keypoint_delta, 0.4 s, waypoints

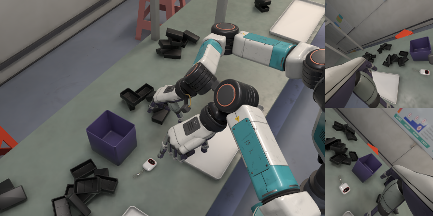R 4 810 699, 0 100 0, -91 0 41, 65, tips 15 -10 122, 16 103 119, 6 37 87, -9 31 78, -19 32 71. L 48 677 460, 0 100 0, 98 0 19, 65, tips 15 10 122, 16 -103 119, 6 -36 87, -9 -32 78, -19 -32 71. Camera 1020, 0 74 67, 100 0 0

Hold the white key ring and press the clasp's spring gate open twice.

R490528481485498500518500497t500512500i500489503m500500501r500500501l501500500 L497533479478494546509497546t500488500i500511503m500500500r500500501l501500500
